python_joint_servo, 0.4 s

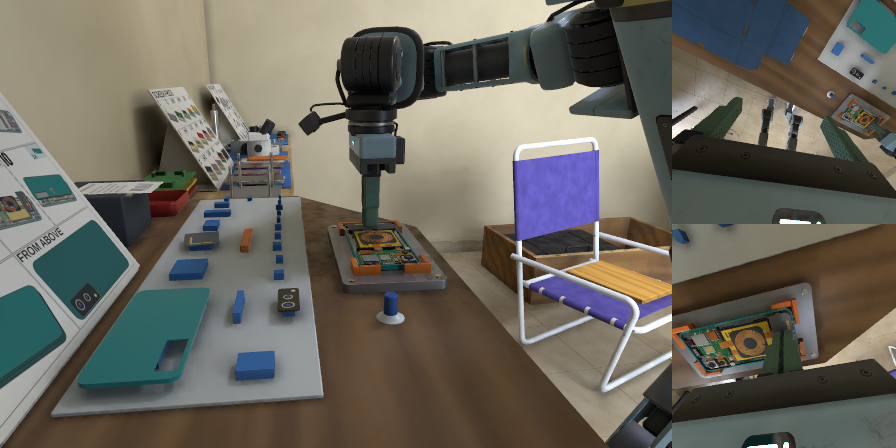R joints 98 74 -68 129 84 -93 68, 395 -336 34, 0 0 -100, -26 -97 0, 3. L joints 139 19 -74 86 -75 112 -108, 500 72 284, 0 0 -100, 0 -100 0, 110. Torso joints 321. Base. Camera 669 261 226, -33 -90 -30, -94 35 -1
right.servo_j([1.707, 1.298, -1.182, 2.257, 1.465, -1.622, 1.192])
right.gripper.move(0.003)
left.servo_j([2.434, 0.331, -1.292, 1.501, -1.303, 1.951, -1.880])
left.gripper.move(0.110)
torso.move(0.321)
base.move(0.000, 0.000, 0.000)

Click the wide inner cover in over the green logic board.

right.servo_j([1.779, 1.240, -1.171, 2.135, 1.502, -1.681, 1.102])
right.gripper.move(0.047)
left.servo_j([2.436, 0.330, -1.291, 1.500, -1.302, 1.952, -1.880])
